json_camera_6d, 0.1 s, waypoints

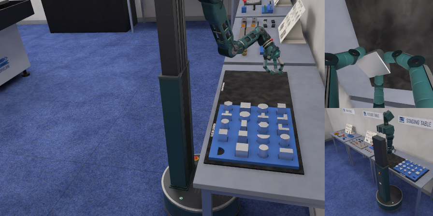R 663 -220 1758, 31 85 42, -53 -21 82, 44, tips 0 -36 152, 15 9 150, -32 19 152. Base. Camera 1708, -10 -85 -51
{"arm": {"position": [0.663, -0.220, 1.758], "rotation": [-0.789, 0.475, -0.389, -0.532, -0.211, 0.820], "gripper": 0.044, "thumb": [0.000, -0.036, 0.152], "index": [0.015, 0.009, 0.150], "middle": [-0.032, 0.019, 0.152]}, "base": [0.000, 0.000, 0.000]}

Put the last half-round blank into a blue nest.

{"arm": {"position": [0.663, -0.223, 1.756], "rotation": [-0.789, 0.475, -0.389, -0.531, -0.210, 0.821], "gripper": 0.029, "thumb": [0.000, -0.019, 0.146], "index": [0.005, 0.004, 0.145], "middle": [-0.011, 0.007, 0.144]}, "base": [0.001, 0.000, 0.000]}
